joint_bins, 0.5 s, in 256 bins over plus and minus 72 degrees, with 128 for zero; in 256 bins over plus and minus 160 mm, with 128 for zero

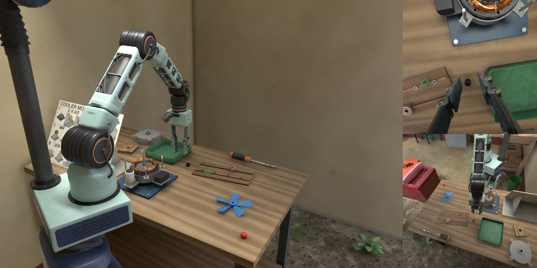R joints -28 41 4 91 -4 48 4, 496 282 103, 0 0 -100, -50 87 0, 36. Torso joints 392. Base. Camera -184 -870 742, 52 76 -39, 82 -57 0

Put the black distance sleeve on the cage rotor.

131 144 128 111 128 130 124 67 128 128 128 128
